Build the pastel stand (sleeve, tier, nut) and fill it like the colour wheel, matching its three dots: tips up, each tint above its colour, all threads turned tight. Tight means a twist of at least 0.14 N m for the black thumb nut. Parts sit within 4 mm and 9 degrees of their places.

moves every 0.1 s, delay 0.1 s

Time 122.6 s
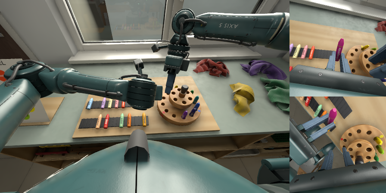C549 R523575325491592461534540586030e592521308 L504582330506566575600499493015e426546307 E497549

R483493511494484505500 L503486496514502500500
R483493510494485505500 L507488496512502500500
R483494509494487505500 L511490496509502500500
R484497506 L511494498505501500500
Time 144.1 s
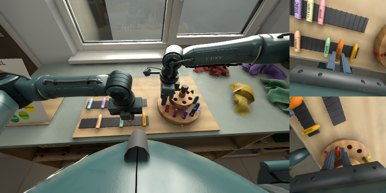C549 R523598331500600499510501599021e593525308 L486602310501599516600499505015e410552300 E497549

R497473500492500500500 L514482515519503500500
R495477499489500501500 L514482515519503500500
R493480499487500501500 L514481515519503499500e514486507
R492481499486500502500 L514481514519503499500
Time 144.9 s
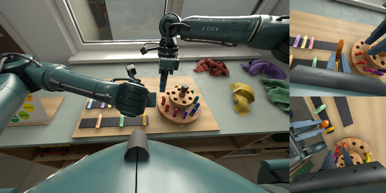C549 R518577330496593465510536593029e584522311 L499584324505572570600499494015e425541307 E497549

R488484501489499501500 L515481512519503500500
R486488501491499501500 L516483510517503500500
R487494501 L516489506510502500500e518492503
R490498501 L514496502
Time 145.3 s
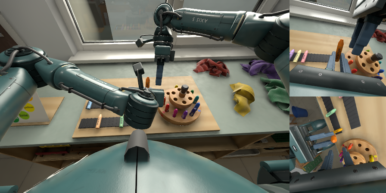C549 R514571331495587451509549587029e578523313 L505577328508553585600500490015e430538309 E497549

R494500500500501500500 L511499499
R495500500 L508500499
R497501501500500500500
L502500500
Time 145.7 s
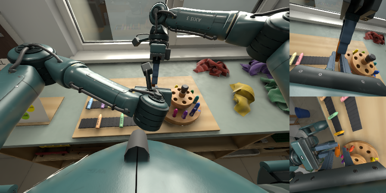C549 R510571331494587450509550586029e575523314 L510575329509550586599501490015e436537309 E497549

R500500500
hold
hold
hold
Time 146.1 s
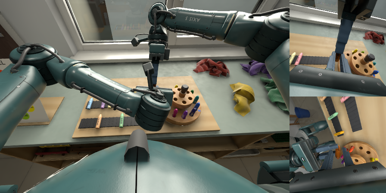C549 R510571331495587450509550586029e574523314 L511575329509550586599501490015e436537310 E497549

R500500501500500500481
R500499501
hold
hold
R500500500500500500494
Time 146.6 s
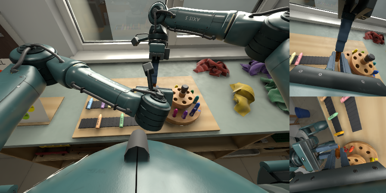C549 R510571331495587450509550586015e574523314 L511575329509550586599501490015e436538310 E497549

hold
hold
L500500500501500500510
L500500500501500500507
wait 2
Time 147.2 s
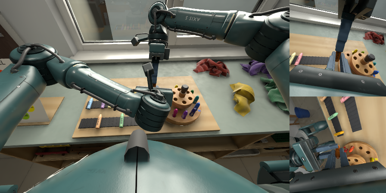C549 R510571331495587450509550586014e574523314 L511575329509550586599501490015e436538310 E497549

hold
hold
hold
hold
R500500502 L499498497
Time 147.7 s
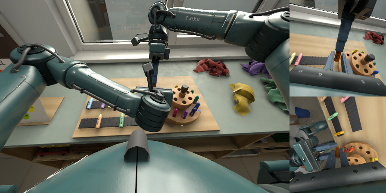C549 R510571331495587450509550586014e574523314 L511575329509550586599501490022e436538310 E497549

R501499505 L499495491
R503501506502500500500 L498498488495499500500
R507505506507500499500e508493497 L496508489488498500500
R511509506510500499500 L494516490483498500500
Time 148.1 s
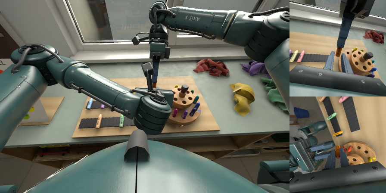C549 R511572333495589454509546588014e575522314 L510576324508557582600500491022e436539309 E497549

R512510506511500499500 L493517490481498500500e490498499
R512510506511500499500 L493517490481497501500e493494499
R512509506511500499500 L494516490481497501500e492501499
R512509506511501499500 L494517489481497500500e492510498
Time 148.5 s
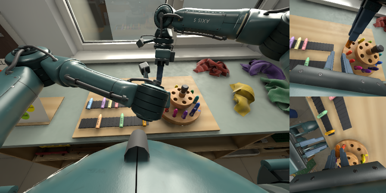C549 R517576336496595469510531595014e582521312 L507584320504577563600498495022e432540309 E497549

R512510506510501498500 L493517489481497500500e490512498
R511508506510500499500 L494515489481497500500
R511509506511500499500 L494515489481497501500
R511509506511500499500 L494515489481497501500
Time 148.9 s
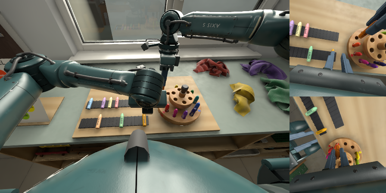C549 R521579338498598482510518598014e586520310 L504589316502591542600498500022e430543308 E497549

R509510505511500499500 L494515489481498500500
R507513504509500499500 L494516489482498500500
R506516504506500499500 L495516490482497500500
R504516503504500499500 L496518492484497500500
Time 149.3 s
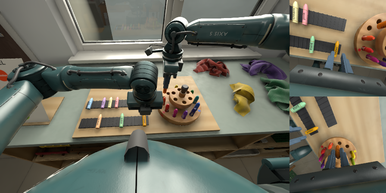C549 R525585341499600498511503599014e592521308 L502597310501599512600499505022e426551307 E497549

R502512501 L498521495488498500500
R501507500501500500500 L499518497493499501500
hold
L500502499
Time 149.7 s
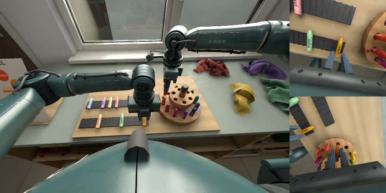C549 R526589341500600500510500599014e593522308 L501604309500600500600500507022e426555305 E497549

hold
hold
hold
R499507500 L500508500
R498514500 L500516499
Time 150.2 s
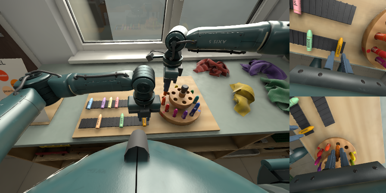C549 R526589341500600500510500599014e592522308 L501604309500600501600500507022e426556305 E497549

R498516500 L500518499500499500500
R499513500 L500514500
R500512500e499502501 L500508500
R500513500 L500504500500500500489
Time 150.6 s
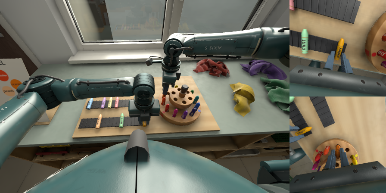C549 R525595341500600500510500599014e592525309 L501611309500600500600500508022e426559304 E497549

R500513500
R500512500
R500507500
hold
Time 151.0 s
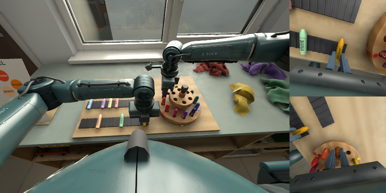C549 R525600341500600500510500599015e591527309 L501611309500600501600500507015e426559304 E497549

L500500500499500500494
L500500500499500500504
hold
R500502500500500500510 L500499500501500500500
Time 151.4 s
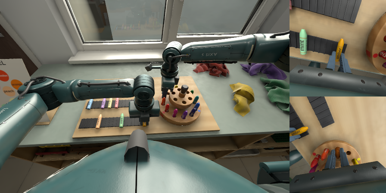C549 R525600341500600500510500599014e591527309 L501611309500600500600500507015e426559304 E497549

R500502500500500500507 L500490501503500500500
R500501500 L500480503507501500500
R501494500 L500475506512502499500
R500487499499500500500 L501476509515503499500e499479505
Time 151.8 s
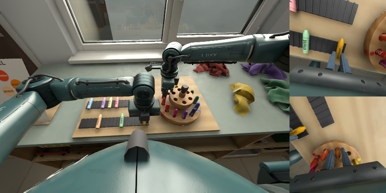C549 R525601341500600500510500599021e591527309 L501606309500600508600499506015e425555305 E497549

R499477499497500500500 L502478512518503500500e502480505
R498470498496500501508 L503481514519503500500e504484504
R496472495493500501500 L503482514519503500500
R494477492489500501500 L502482514519502500500
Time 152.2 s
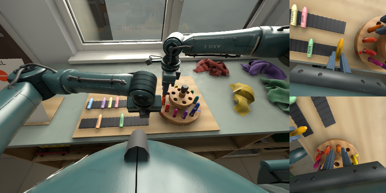C549 R525590340499600495511505599029e591522309 L502597315502594533600498501015e426548307 E497549

R492480491486500501500 L502481515519503499500
R491481490485500502500 L503480514519503499500
R490482490485500502500 L502481514519503500500
R490481489486499502500 L503481514520503500500
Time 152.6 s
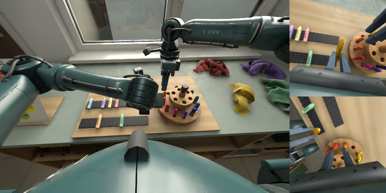C549 R522582337497597478511522597029e587522310 L503589320504583556600497497015e427544308 E497549

R490481489486499501500 L503480513519503499500e505486501
R489481490486500501500 L503480512519503499500e505485501
R487484493488500501500 L503481512519503500500
R485489495491500501500 L505483510518502500500
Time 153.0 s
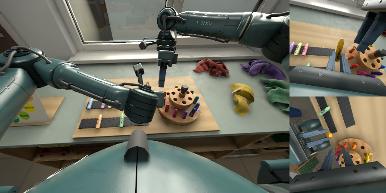C549 R517574332495591458509542590029e581522312 L504581326507564577600498492015e429538308 E497549

R486493497495500501500 L510488506511501499500
R489498499 L513495501
R493500501 L511499500
R495501501 L508500500
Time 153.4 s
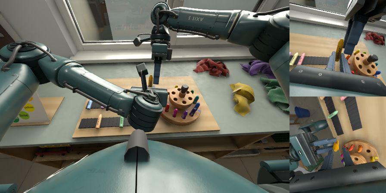C549 R511571331494586450509550586029e576523314 L508576329509550586599500490015e434536309 E497549

L504500500
L502500499
R500500500
hold
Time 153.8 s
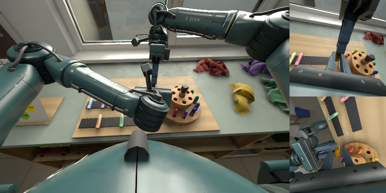C549 R510571331494587450509550586029e574523314 L510575328509550586599499489015e436536310 E497549

hold
R500499501500500500481
hold
hold
hold
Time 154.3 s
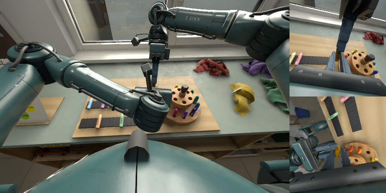C549 R510571331494586450509550586015e574523314 L510576328509550586599500490015e436536309 E497549

R500500500500500500494
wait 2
L500499500500500500510
L500499500500500500507
L500500500
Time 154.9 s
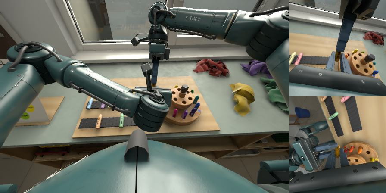C549 R510571331494586450509550586014e574523314 L510575328509550586599499490021e436536309 E497549

hold
R500500502 L500499497
R501499505 L499495491
R504501508502502499500e498500501 L491498491496500501500e493496499
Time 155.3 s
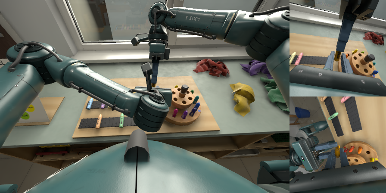C549 R510571332494586450509550586014e574523314 L510575327509550586599499490022e436536310 E497549

R510505509506506497500e509494497 L477508499489499501500e473499496
R514508510509509496500 L467515505483497500500e457504493
R515508511510510497500 L464517506481497500500e454505489
R516510511509509497500 L465517505481498500500
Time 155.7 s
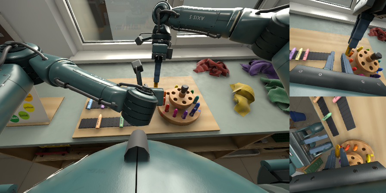C549 R515573336494591459519541589014e579521312 L500579327507565576600498492022e421537306 E497549

R516509511509509496500 L465517505481497501500
R515509511509509496500 L465517505481497501500
R515508511510510497500 L465516506481497500500
R516508511510510497500 L465515505481497500500
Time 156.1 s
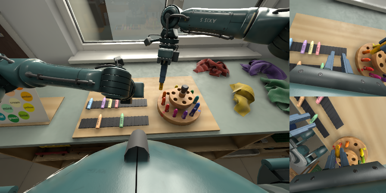C549 R521577341494596473533528590014e586519310 L484586329504584555600498497022e405540299 E497549

R516508510509509496500 L465515505482497501500e473501483
R516509510509509496500 L465515505482498501500e477499484
R515510510509509496500 L465515505481497501500
R513512509509509497500 L467515504481497500500
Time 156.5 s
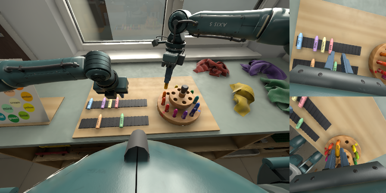C549 R528581345496599488547513587014e591518307 L469593331501595530600498501022e395540292 E497549

R511515508508508497500 L470517503482497500500
R508516506506506498500 L477519502484498501500
R504515503504504498500 L488521500488498501500
R501511501502502499500 L495518499493499501500
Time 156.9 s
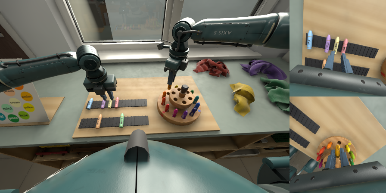C549 R532586348499600498555502583014e594519306 L458599332501600507600499505022e393542290 E497549

L498509499497500500500
hold
hold
hold
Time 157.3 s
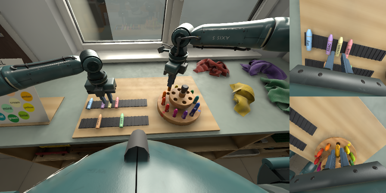C549 R533589348500600500557500582014e594520307 L457604332500600500600500506022e393545290 E497549

hold
R501507500 L500508501
R501514501 L500516501
R500516501500501500500e498504502 L500518500
R500514500e499502501 L500514500
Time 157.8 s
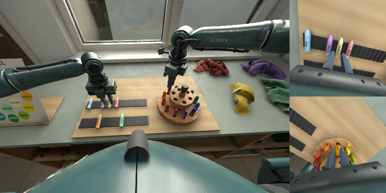C549 R533592348500600500557500582014e594521307 L457607332500600500600500506022e394546290 E497549

R500512499 L500508500
R500513499 L500504500500499500489
R500513500
R500512500
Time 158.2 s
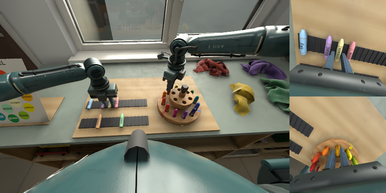C549 R533598348500600500557500582014e593523308 L457611332500600500600500507020e394548290 E497549

R500507500 L500500500500500500494
hold
hold
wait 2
R500502500500500500510 L500489501503501500500
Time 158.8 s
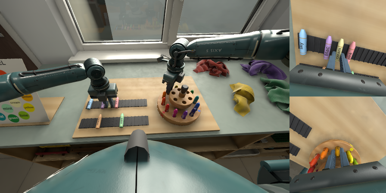C549 R533600348500600500557500582014e593525308 L457612332500600500600500507015e394548290 E497549

R500500500500500500507 L502479502507501500500
R500492500499499501500 L510474501512502500500
R499482499498498501508 L520475499516502500500e500488502
R497473497496496501500 L527478498518503500500e507489507
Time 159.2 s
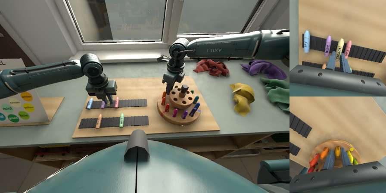C549 R533599348499600499557501582021e593523308 L460603333500599514600499505015e393544290 E497549

R494469494494494502500 L531481498519503499500
R490472490492491504500 L533482498519503499500
R488479487490489504500 L533482498519503499500
R486483485488488504500 L533482498519503500500
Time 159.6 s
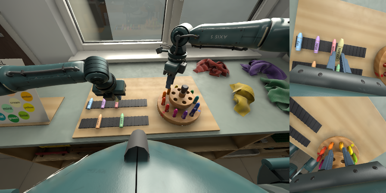C549 R530588346496600491549510586029e593521307 L472595332502593538600498500015e397542293 E497549

R484484484488488504500 L533481497519503500500
R484484484488488505500 L533480497519503499500
R485483484488488505500 L533480497519503499500e532495516
R485483484488488504500 L533481497519503500500e536493517
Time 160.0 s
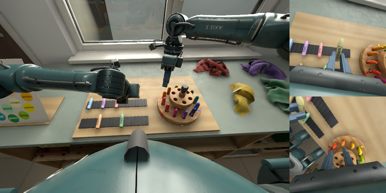C549 R523580338493595470530530590029e586521310 L488586331505576565600498495015e411541302 E497549

R485483484488488504500e483502506 L533480497520503500500e539494515
R483485486488489504500e482501506 L533481496519503499500e540496514
R482485489491491504500 L532481496517502499500
R484493493494494502500 L526490497510501500500
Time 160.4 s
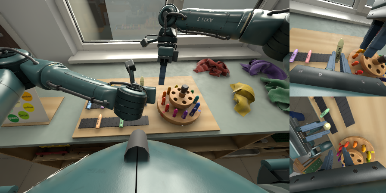C549 R516573332494588453513547587029e579521313 L502578329509555583599499490015e428539308 E497549

R487498499 L518497498
R491500501 L511500499
R493500501 L507500499
L505500499
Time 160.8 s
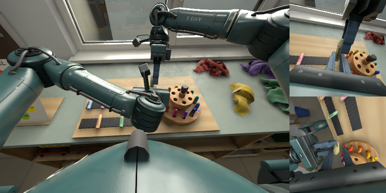C549 R511571331495586450509550586029e574522314 L509576329509550586599500490015e435539309 E497549

R498500500
hold
hold
hold
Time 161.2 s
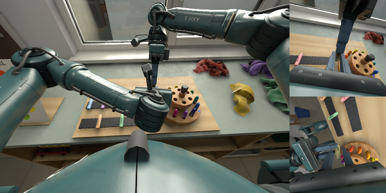C549 R510571331495586450509550586029e574522314 L510576328509550586599500489015e436539309 E497549

R500500500500500500481
R500499501
hold
hold
R501500500500500500494
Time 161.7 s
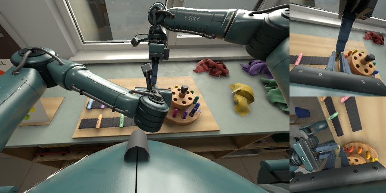C549 R510571331495586450509550586015e573522314 L510576328509550586599500489015e435539309 E497549

hold
hold
hold
L500500500500500500510
L500500500500500500507
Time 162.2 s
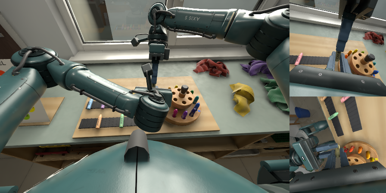C549 R510571331495586450509550586014e574522314 L510576328509550586599500489015e436539309 E497549

hold
hold
R500500502 L499498497
R500499505 L499495491
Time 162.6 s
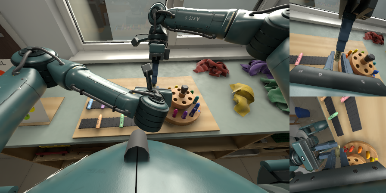C549 R510571331495586450509550586014e574522314 L510576328509550586599500489022e436539309 E497549

R504499506502504499500 L494498488497500500500
R511499505505510497500 L487507489490499500500e489501498
R517499505506514496500 L481513490485498500500e479504497
R519499505506515495500 L480515490483497501500
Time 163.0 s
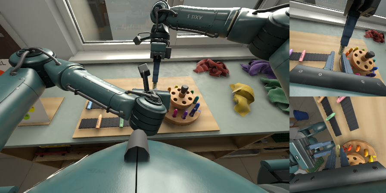C549 R513570334493589455519546587014e579520312 L506576324508558581600499490022e431540309 E497549

R518499505507516495500 L479516490483497501500
R518499505507516495500 L479515490483498500500
R519499505507515495500 L480515490483498500500
R518499505507515495500 L480515490483497501500
